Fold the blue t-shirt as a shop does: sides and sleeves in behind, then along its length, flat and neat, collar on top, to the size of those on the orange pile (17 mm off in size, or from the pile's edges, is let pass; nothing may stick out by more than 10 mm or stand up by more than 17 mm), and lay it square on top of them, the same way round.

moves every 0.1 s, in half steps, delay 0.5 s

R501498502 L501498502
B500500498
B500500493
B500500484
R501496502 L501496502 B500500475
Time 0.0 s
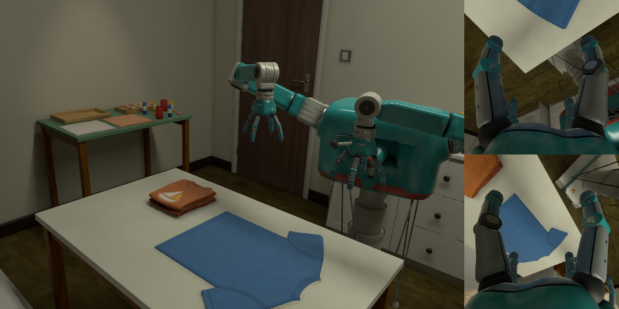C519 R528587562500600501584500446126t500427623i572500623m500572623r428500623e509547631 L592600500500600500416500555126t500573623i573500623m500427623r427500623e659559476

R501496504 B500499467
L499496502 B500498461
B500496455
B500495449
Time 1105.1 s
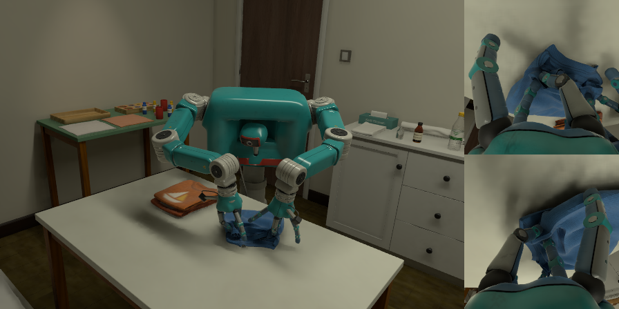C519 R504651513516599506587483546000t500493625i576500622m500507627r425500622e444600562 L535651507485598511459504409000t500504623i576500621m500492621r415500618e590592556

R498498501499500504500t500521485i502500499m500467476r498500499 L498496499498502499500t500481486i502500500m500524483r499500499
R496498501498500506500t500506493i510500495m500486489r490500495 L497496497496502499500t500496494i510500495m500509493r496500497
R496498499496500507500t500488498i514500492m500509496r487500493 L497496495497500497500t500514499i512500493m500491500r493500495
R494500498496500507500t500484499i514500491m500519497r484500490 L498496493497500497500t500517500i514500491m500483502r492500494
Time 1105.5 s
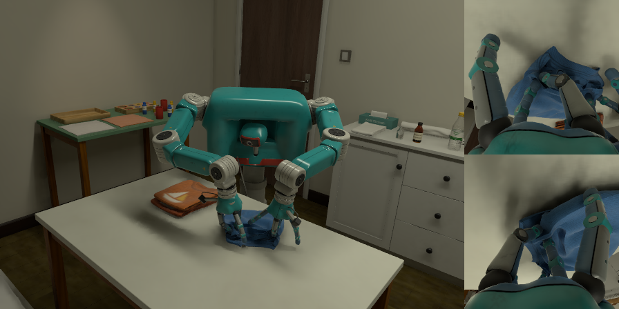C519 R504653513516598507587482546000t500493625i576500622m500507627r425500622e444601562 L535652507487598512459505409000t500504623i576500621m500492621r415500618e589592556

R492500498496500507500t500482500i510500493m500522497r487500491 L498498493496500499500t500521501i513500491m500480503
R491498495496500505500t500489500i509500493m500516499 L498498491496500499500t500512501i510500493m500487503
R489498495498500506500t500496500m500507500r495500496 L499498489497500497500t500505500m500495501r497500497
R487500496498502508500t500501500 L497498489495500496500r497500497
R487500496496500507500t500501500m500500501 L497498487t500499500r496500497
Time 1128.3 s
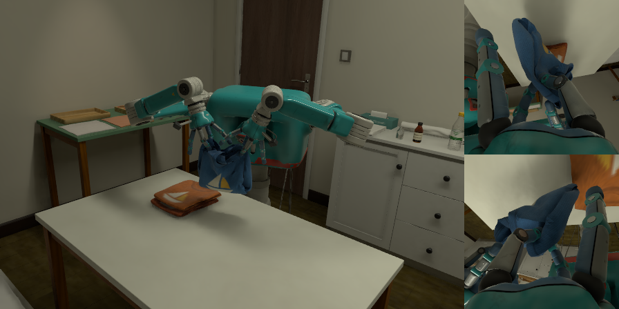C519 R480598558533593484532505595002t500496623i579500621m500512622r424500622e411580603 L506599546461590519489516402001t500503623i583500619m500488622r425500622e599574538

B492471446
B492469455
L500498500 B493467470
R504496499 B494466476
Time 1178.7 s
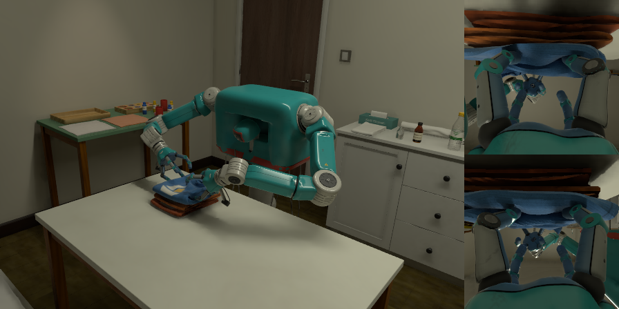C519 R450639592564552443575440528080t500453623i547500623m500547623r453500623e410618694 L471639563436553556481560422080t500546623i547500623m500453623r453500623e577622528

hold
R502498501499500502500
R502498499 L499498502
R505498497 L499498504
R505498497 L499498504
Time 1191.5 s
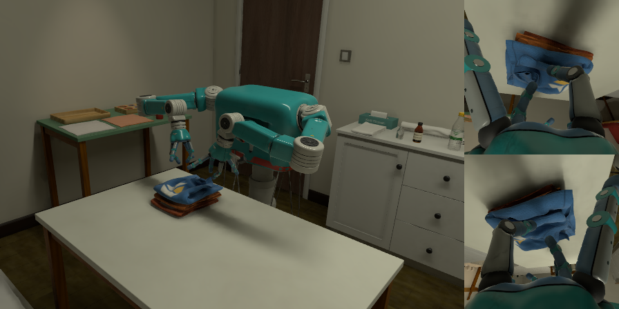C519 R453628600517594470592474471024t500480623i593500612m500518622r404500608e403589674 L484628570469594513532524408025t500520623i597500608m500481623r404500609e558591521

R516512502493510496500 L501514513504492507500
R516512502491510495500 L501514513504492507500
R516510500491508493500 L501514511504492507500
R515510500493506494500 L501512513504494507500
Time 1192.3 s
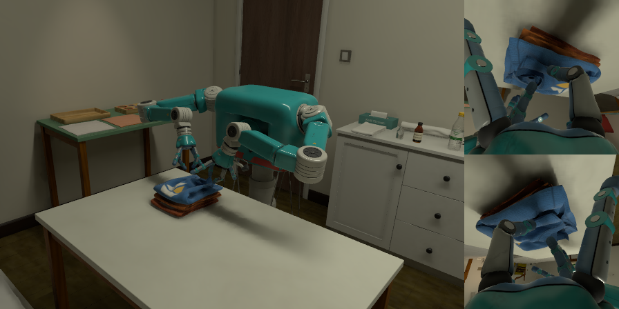C519 R459634600519588457585463462026t500480623i592500612m500519623r404500608e403597678 L484635575457589515540533414026t500520623i596500608m500481623r406500610e562599521

R504500501498502499500
hold
R500498500500500500500
hold
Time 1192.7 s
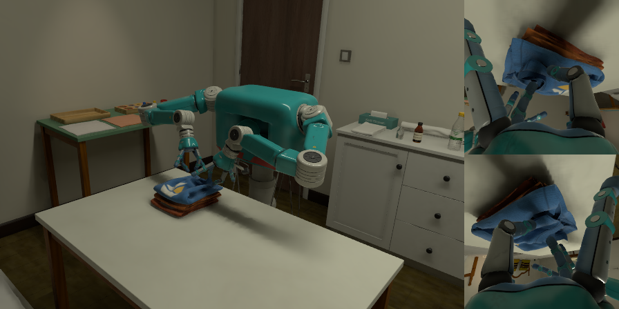C519 R461636599520586453581459459026t500480623i592500612m500519623r404500608e404600679 L483637576453587514542537417026t500520623i596500608m500481623r406500610e563603522

hold
R502496501501500502500t500495500m500505500
R504498499503502505500t500494500m500507500 L499500502
R505498497506504508500 L499502502
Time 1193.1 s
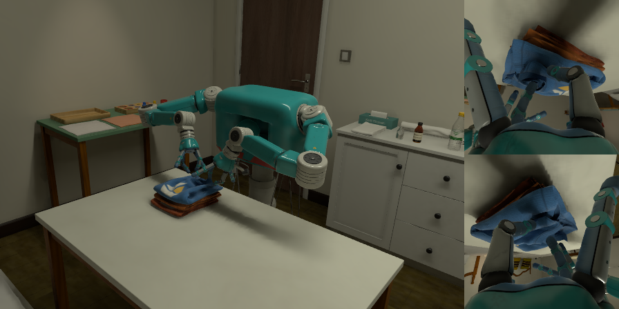C519 R462637599520585452581458459026t500480623i592500612m500519623r404500608e404602680 L483638577452586515542537418026t500520623i596500608m500481623r406500610e563604522

R505498497507504510500 L499504502
R505500495509504513500 L499504502
R508502494510506515500 L501504504
R508504494510506515500 L501506504502500501500
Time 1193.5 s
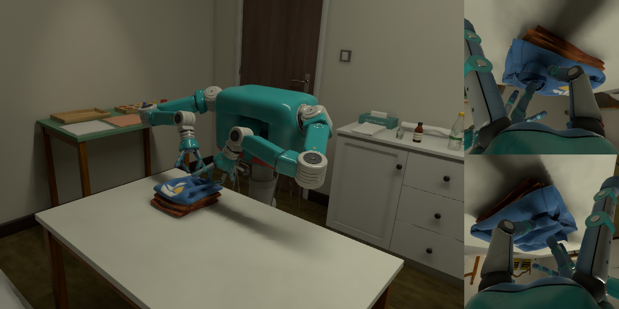C519 R462637599519586453581459458030t500478623i592500612m500521623r404500608e404601679 L483638577452586515542537417026t500520623i596500608m500481623r406500610e563604522

R507504496510506515500 L499506502
R505506497510506515500 L499506502
R505506497509504513500 L499506504
R505508497506502510500 L499506502
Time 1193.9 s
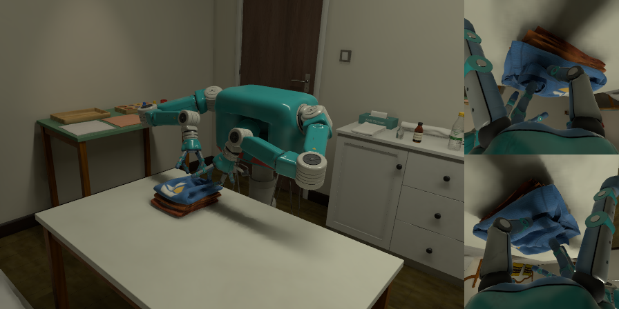C519 R463638598510590458583469453038t500474623i592500612m500526623r404500608e405600672 L483639577452586514542537417026t500520623i596500608m500481623r406500610e563604523

R505510497504502507500 L499506502
R502508499503502505500 L501504502e502520507
R502508501503502503500 L501504502e504526509
R502506501503502503500
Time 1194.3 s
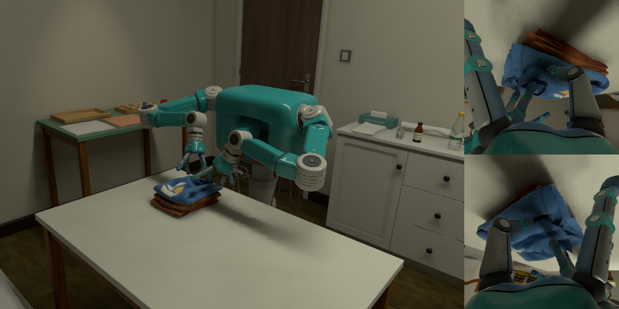C519 R464640597498594465583482448038t500474623i592500612m500526623r404500608e408599662 L483641577452586515542538418026t500520623i596500608m500481623r406500610e563606523

R502504501 L500500500
hold
hold
hold
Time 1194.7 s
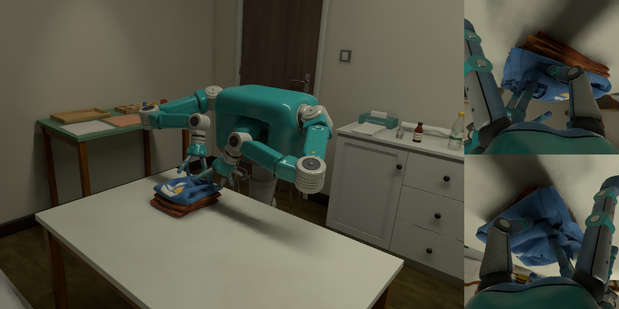C519 R464642597493594468583488446038t500474623i592500612m500526623r404500608e410599657 L482643578452586515542538418026t500520623i596500608m500481623r406500610e563608524

R502496501497500497500t500504500i505500496m500496500 L501500504t500494500m500505500r498500498e498510506
R502496501495498495500 L498500506498498501500e495520509
R502498501495496495500t500504500m500496500 L496500507m500505500e493522510
R501498502495496495500t500504500m500496500 L496500507500500500500t500494500m500506500e495520511
R501498502494498492500t500504500m500496500 L498500506t500495500m500506500e497520512
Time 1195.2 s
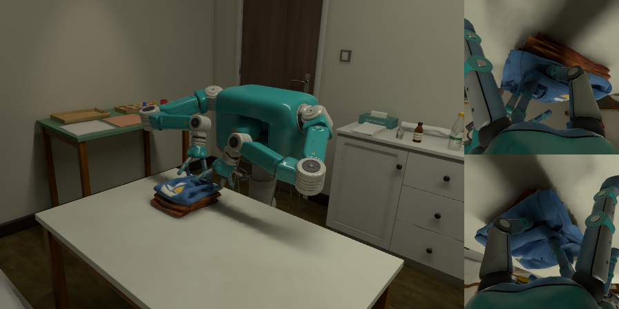C519 R464643597491595469583490445038t500474623i592500612m500526623r404500608e411599656 L482644578452586515542538418026t500520623i596500608m500481623r406500610e564610525

R500498500494498492500t500504500m500496500 L498500506t500494500m500506500e497520512
R500498500496496493500t500504500m500496500 L496500505t500494500m500506500e497520512
R502498501495496495500t500504500m500495500 L497500503t500494499m500506499e497518512
R501500502493498494500t500504500 Lt500494499m500507499e498512506
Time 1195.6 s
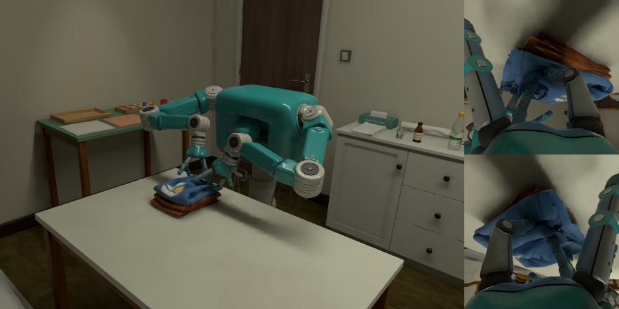C519 R465643596495594467583486447032t500478623i595500610m500523623r404500608e410600658 L482644578451586514543538418016t500514623i596500608m500485623r406500611e563613526

R499500502494498492500t500504500m500495500 Lt500494499m500508501
R500498500496498493500t500504500m500495500 Lt500493499m500509501
R502498501496498493500t500504500m500495500 Lt500493497m500511497
R501500502495498495500t500505500m500495500 Lt500487493i498500502m500521488r500500499
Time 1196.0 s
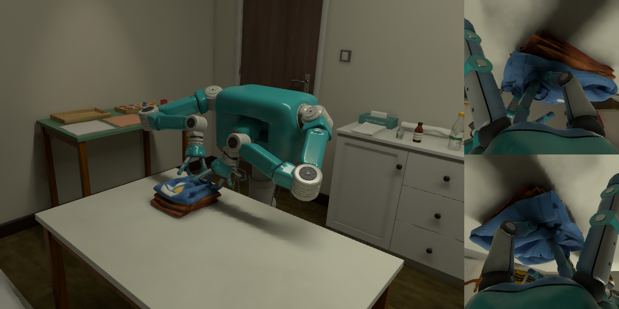C519 R465643596501593463584479449023t500482623i596500609m500519623r404500608e408601663 L481645579452586515543538418005t500508624i596500608m500490624r406500611e562618529

R499500502497498497500t500505500m500495500 Lt500481488i495500504m500531481r503500502
R500498500t500505500m500494500 Lt500479486i494500505m500534478r505500504
Rt500505500m500494500 Li494500505r505500504
Rt500505500m500493499 Li495500504r503500502
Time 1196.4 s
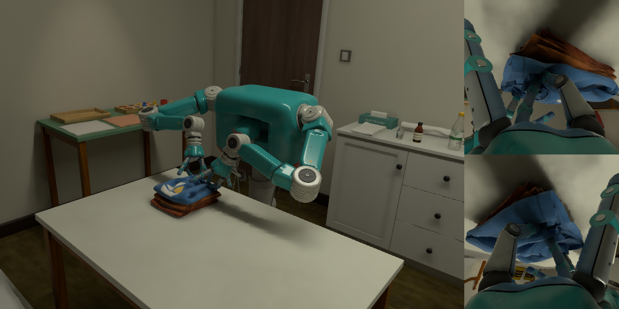C519 R465643596506591459583473452013t500487623i596500609m500514623r404500608e407603666 L481645580451586514543538418001t500506625i596500608m500492628r406500611e562619529

Rt500506500m500491501 Li495500504r502500501
Rt500507499m500490500 Li495500503
Rt500508496m500487494r501500501 Lr503500502
Rt500515491i498500502m500475487r504500504 Li498500502r505500503
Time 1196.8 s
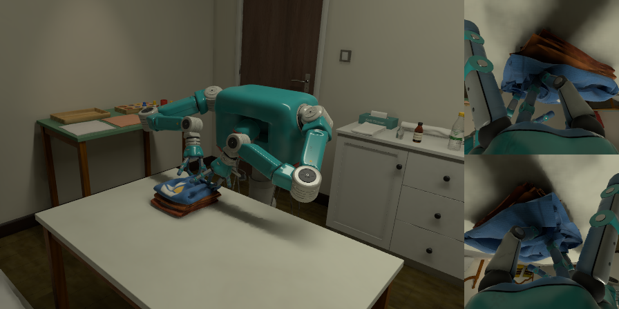C519 R465644596509590457583470453004t500492623i596500609m500510624r404500608e407604669 L481645579451586514543538418000t500505625i592500612m500492628r411500614e562619529

Rt500522486i495500504m500466480r505500504 Li495500503
Rt500522486i493500506m500465479r505500504 Li494500503r503500501
Rr505500504 Li496500502r502500501
Ri495500504r505500504 Li497500501r502500501
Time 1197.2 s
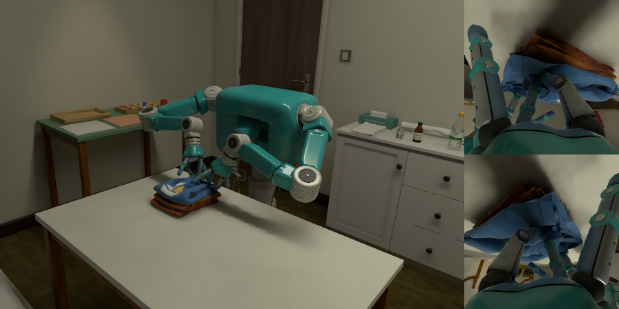C519 R465644596509590457583470453002t500494626i596500609m500509628r404500608e407604669 L481645579451586514543538418000t500505625i587500616m500493628r415500617e562619529

Ri495500504r505500504 Li497500501r504500502
Rm500467479r506500504 Li496500502r503500501
Ri497500502r505500503
Lr502500501
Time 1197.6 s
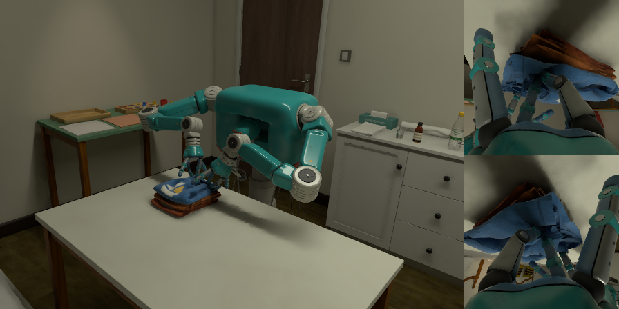C519 R465644596509590457583470453000t500492626i592500612m500506628r408500612e407604669 L481645579451586514543538418000t500505625i582500619m500493628r419500620e562619529

Rr504500502
R502496501499500498500i499500501r504500502 L501496502
R501494502r505500502 L501494502
R499494502499498498500r504500502 L500492500
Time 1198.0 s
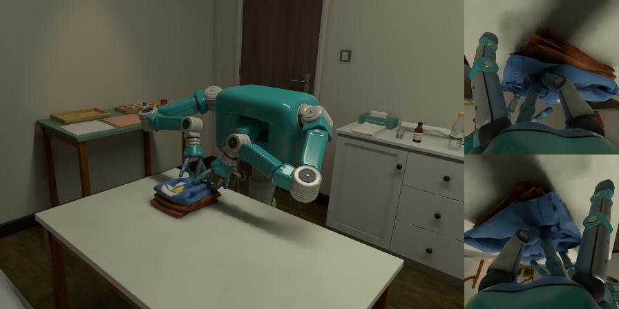C519 R465644596509590457583470453000t500492626i586500617m500506628r413500616e407604669 L481645579451586514543538418000t500505625i577500621m500493628r423500621e562619529

R499492502499498498500r504500502 L502492501502502501500
R499490502499498498500r503500502 L502490501
R499488502497498495500i501500499 L502488501501500502500
R499488504495498495500 L502488501501500502500
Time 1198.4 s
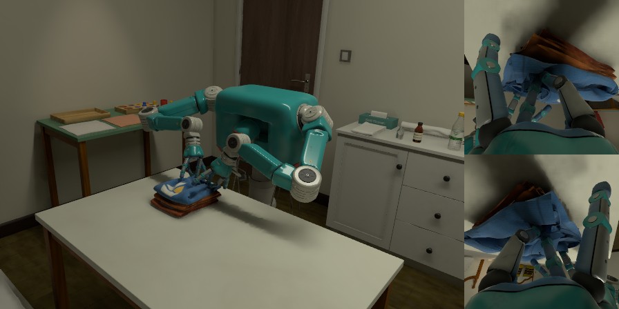C519 R465644596510590457583468453000t500492626i585500618m500506628r419500619e407604669 L481645580451586514543538418000t500505625i576500622m500493628r424500622e562619529

R499488504497498495500 L502488501503502503500
R499488502497498495500r500500499 L502486501
R499488502 L502488499
R501490502497498497500 L502490501502500501500
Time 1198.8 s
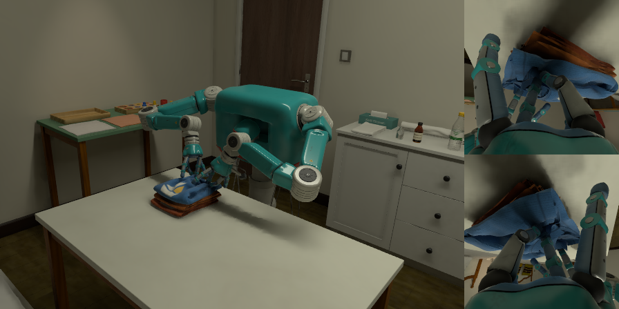C519 R464642596512589456583467455000t500492626i584500619m500506628r423500621e406603670 L481643579451586516542539418000t500505625i576500622m500493628r424500622e562619529

R501490502 L502492501
R499492502499500498500 L502492501
R499494502499500498500r500500501 L502492501500502500500
hold
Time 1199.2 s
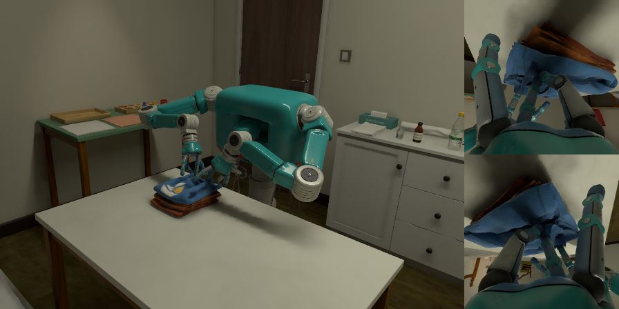C519 R464640597516587454582462457000t500492626i581500620m500506628r425500622e405603673 L481641579450585518541541418000t500505625i576500622m500493628r424500622e563618528

R502496501
hold
hold
Rr500500499
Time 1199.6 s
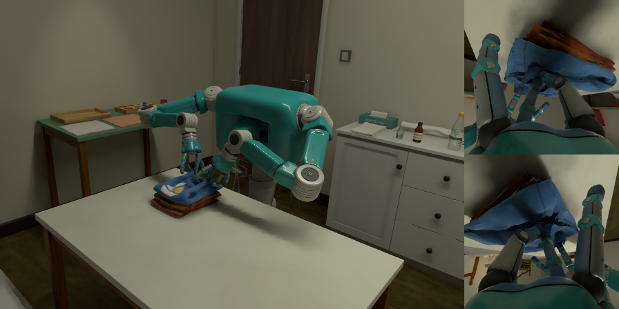C519 R464639597518586453582460458000t500492626i581500620m500506628r424500621e405602675 L481640579450584518540542419000t500505625i576500622m500493628r424500622e563618528

hold
hold
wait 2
R501496502r500500501 L501496502501500502500
R501494502499500498500 L502494501
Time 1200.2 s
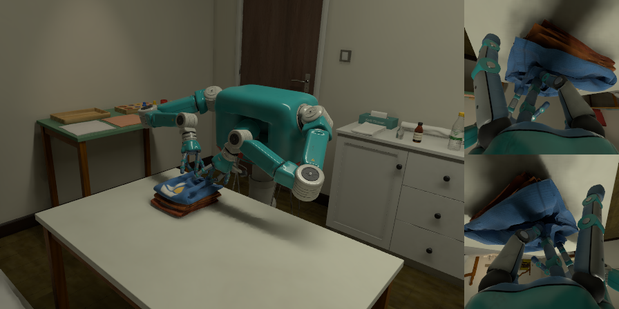C519 R464638597519586453581459458000t500492626i581500620m500506628r425500622e405602675 L481639579450585519540542418000t500505625i576500622m500493628r424500622e563617528

R499492504497498497500 L502492501501500502500
R499492504497498497500 L502490501503502503500
R499490504497498495500 L504490501504502501500
R498488506495498495500r499500499 L504490499505502504500
R498488508493498494500 L504488499505502504500
R498490508494498492500r500500499 L504490499505502504500
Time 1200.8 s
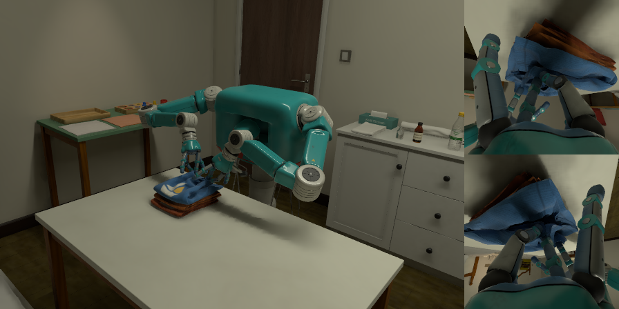C519 R464638597520586452581459459000t500492626i581500620m500506628r424500622e405602676 L481639579449584519539543419000t500505625i576500622m500493628r424500622e564618528

R496492507496496493500r501500500 L504492499505502504500
R496494507496496491500 L506494500507502504500
R496494507494496490500 L507494498509502505500
R497496510493496488500 L507494498509504507500
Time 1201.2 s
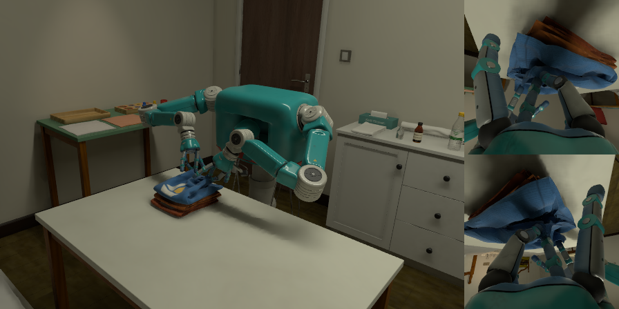C519 R464636598523584450580455461000t500492626i581500620m500506628r424500622e404602679 L482637579448582523537546419000t500505625i576500622m500493628r424500622e565618527

R495496509493496488500 L507496498509504505500
R493498509495496488500 L507496498511504505500
R493498509494496490500 L507498498511502505500
R495496509494498490500 L509498498509502505500
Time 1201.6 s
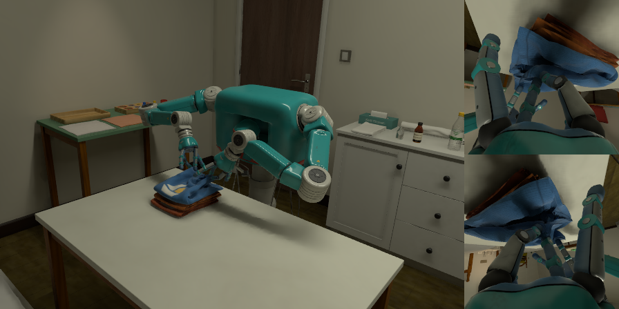C519 R463635599529580448578448465000t500492626i581500620m500506628r425500622e403602685 L483636579446580527535551421000t500505625i576500622m500493628r424500622e569618527

R495496509496498491500 L507496498507504504500
R496498507496498493500 L507496498505502504500
R496498505497498495500 L504498499504502501500
R499498504499498496500 L504498501504502501500
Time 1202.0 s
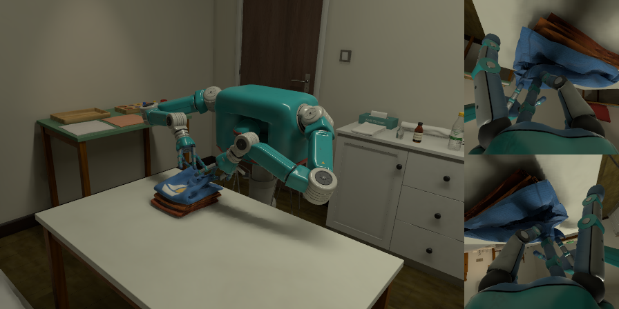C519 R462635601538575446574440470000t500493626i581500620m500506628r425500622e403602692 L484635578444575535531558424000t500505625i576500622m500493628r424500622e574620527

R499498502
L502498501
hold
hold
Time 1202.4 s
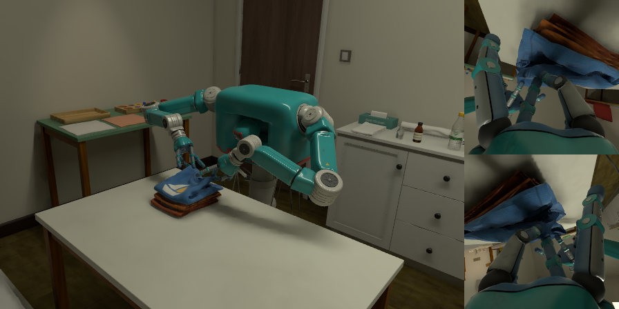C519 R461634602543571444571435473000t500493626i581500620m500506628r425500622e404603697 L485635578442572540528563427000t500505625i576500622m500493628r424500622e578621528

hold
hold
hold
hold
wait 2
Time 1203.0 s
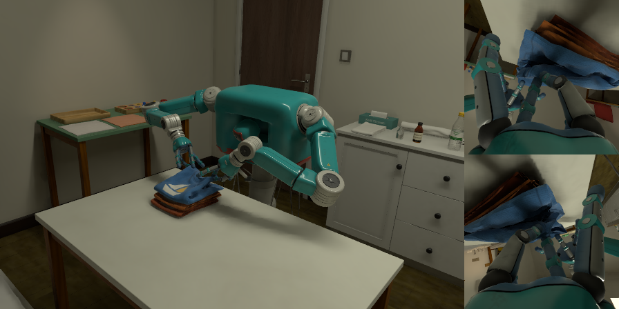C519 R460634603546569444569433474000t500493626i581500620m500506628r425500622e404603698 L486635578442570542527564428000t500505625i576500622m500493628r424500622e579622528

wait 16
R501498502 L502498501
R499498504 L502498499
R499498504 L502498499
R499500504499500498500 L504500499502500501500
R499500504 L504500499
R496500505501500498500 L505500497502500499500
R496500505501500498500 L505502497
R496502505501500498500 L505502497502500499500
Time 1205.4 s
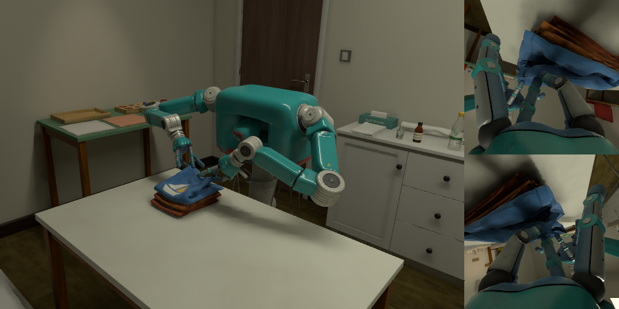C519 R460635603546569444569433474000t500493626i582500620m500506628r425500622e404603698 L486635577442570542527564428000t500505625i576500622m500493628r424500622e579622528

R496502505501500498500 L505500497
R496500505499500496500 L505500497502502501500
R499500504 L504500499502502501500
R499500504 L504500499502500501500
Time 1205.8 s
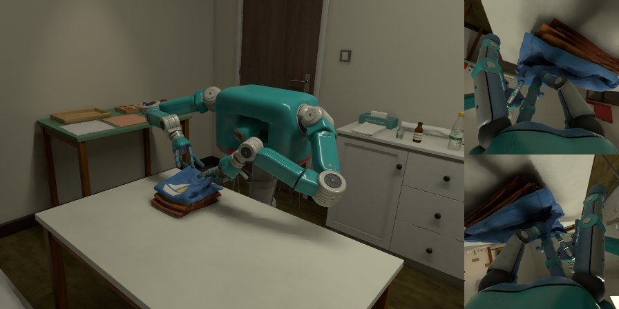C519 R459635604547568444568432474000t500493626i582500620m500506628r425500622e404603700 L487636577443570543527565429000t500505625i576500622m500493628r424500622e580622528

hold
R499498502 L502498501502500501500
R499498502 L502498501
R499498502501500498500
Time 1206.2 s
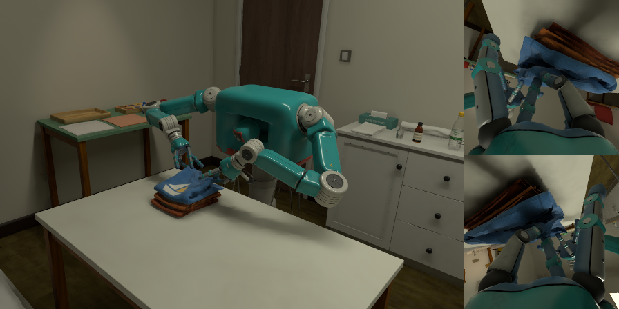C519 R459636605548567444567430474000t500493626i582500620m500506628r425500622e404603702 L487636576443569544527566430000t500505625i576500622m500493628r424500622e582622528

hold
hold
hold
R501500502 L502500501
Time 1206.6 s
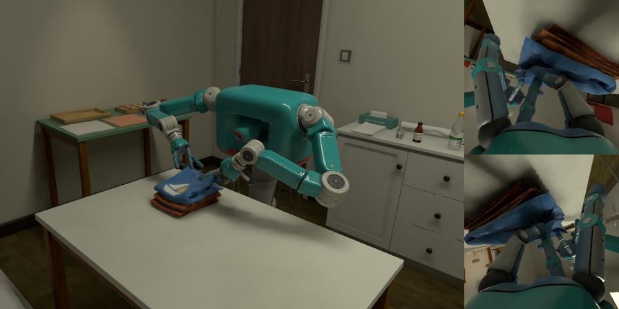C519 R458636605549567444567430475000t500493626i582500619m500506628r425500622e405603703 L488637576443569545526568431000t500505625i576500622m500493628r424500622e583623528

R501502502 L502504501
R503504503498498501500 L502504501
R504504501 L501504502
R501506502 L501506502501500502500
R501508502498500499500 L501508502
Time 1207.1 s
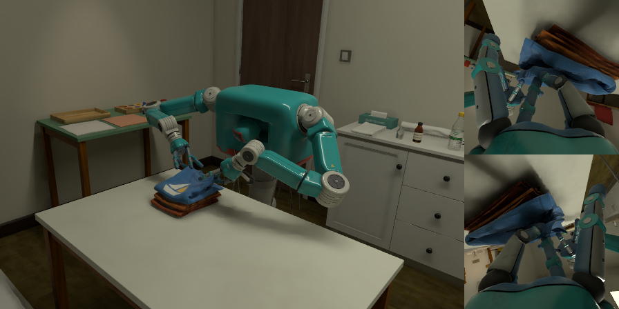C519 R458636605549566444566429474000t500493626i582500619m500506628r425500622e405603703 L488637576443569545526568431000t500505625i576500622m500493628r424500622e583623528

R501508502 L504508501
R501506502498500499500 L503508503499502502500
R503506503 L504508501
R503506503498498499500 L502508501
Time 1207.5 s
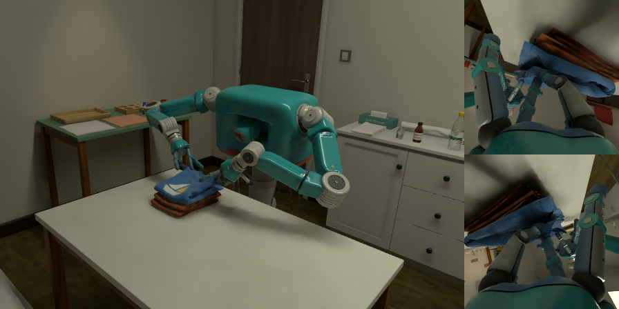C519 R458638605549566444567429476000t500493626i582500619m500506628r425500622e405604703 L488638576443568545526568431000t500505625i576500622m500493628r424500622e584623529

R501506502 L502508501502500501500
R502506501 L501506502
R502504501498500501500 L501504502
L501502502499500502500
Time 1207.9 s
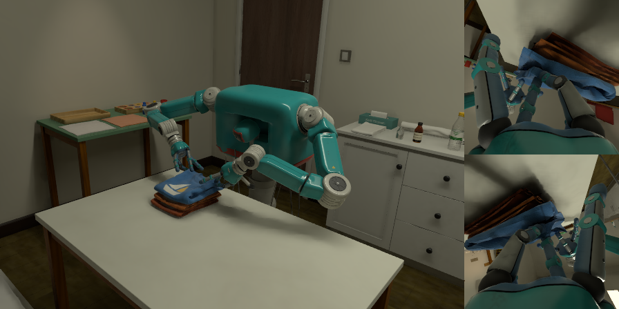C519 R458640606550565443566429476000t500493626i583500619m500506628r425500622e405605704 L488641576442567546525568431000t500505625i576500622m500493628r424500622e585625530

R501500502 L502500501
L502498501
hold
hold
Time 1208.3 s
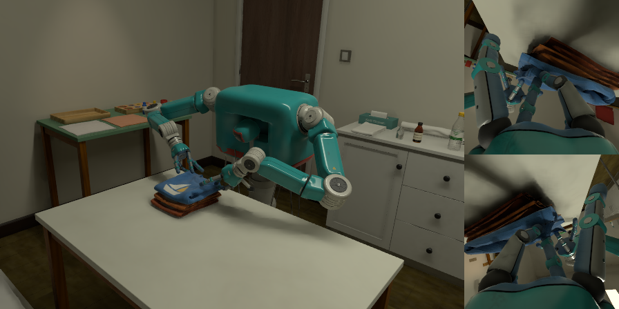C519 R459642606550565443566429478000t500493626i583500619m500506628r425500622e406606705 L489643576442567547524569432000t500505625i576500622m500493628r424500622e586626531

hold
hold
hold
hold
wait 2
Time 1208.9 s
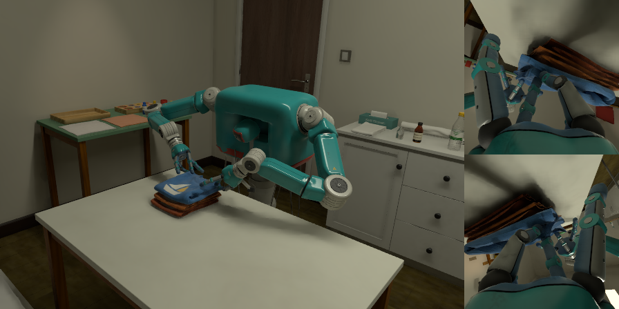C519 R459642606550564442567429478000t500493626i583500619m500506628r425500622e406607705 L489643576441566547524569432000t500505625i576500622m500493628r424500622e587627531

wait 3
R502498499 L499496504500502500500t500480487m500533479
R504496499499500498500t500515490i504500497m500476486r495500498 L498494506t500487491i505500497m500523485r495500497
R504494499t500501495i507500495m500496494r486500492 L498492506t500502496i512500493m500503495r486500492
R504494499t500489498i512500491m500510496r484500490 L498492506t500513499i519500487m500489497r486500492
R507494498t500489498m500515497r486500491 L498494506t500513499i514500491m500488495r489500493
R507494498t500489499m500515495r489500492 L498496506t500512500i511500492m500487496r491500493
R504494501t500496499i505500495m500508498r494500495 L500494506t500504500i505500496m500493499r493500494
R501494502m500502499 Lm500498500r494500495
R499494504t500501500m500499501r499500499 L504494501i501500499m500500501
